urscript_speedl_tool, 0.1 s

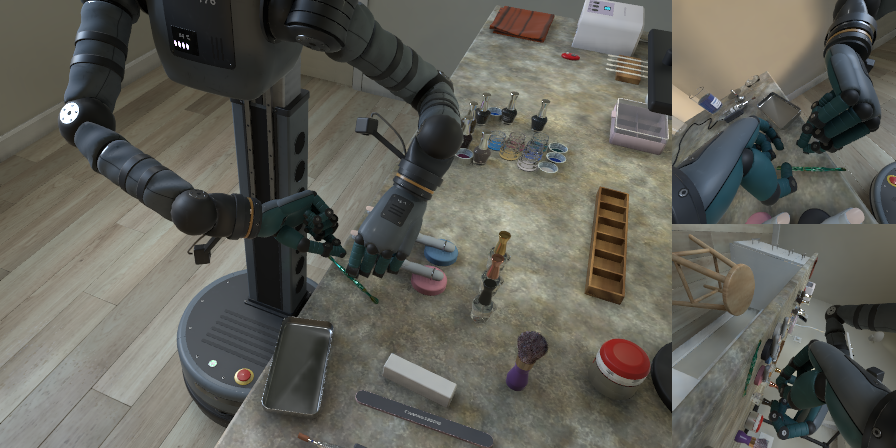R 26 576 607, 84 39 -37, 40 0 92, 0, tips 9 43 122, 18 50 124, 6 44 64, -10 42 57, -22 42 51. L 63 586 587, -19 98 9, 46 1 89, 10, tips 18 -29 106, 17 -65 108, 7 -43 74, -10 -41 65, -21 -39 59. Camera 639, 3 65 76, 100 -4 0

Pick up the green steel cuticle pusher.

speedl(in_tool([0.000, 0.000, 0.000, 0.00, 0.00, 0.00]), a=5) # right
rq_move(255) # right
set_thumb([0.000, 0.000, 0.000]) # right
set_index([0.000, 0.000, 0.000]) # right
set_middle([0.000, 0.000, 0.000]) # right
set_ring([0.001, -0.003, 0.012]) # right
set_little([0.000, 0.000, 0.000]) # right
speedl(in_tool([-0.011, 0.010, -0.095, 0.07, -0.06, 0.02]), a=5) # left
rq_move(227) # left
set_thumb([0.000, 0.000, 0.000]) # left
set_index([0.000, 0.000, 0.000]) # left
set_middle([0.000, 0.000, 0.000]) # left
set_ring([0.000, 0.010, 0.007]) # left
set_little([0.000, 0.000, 0.000]) # left
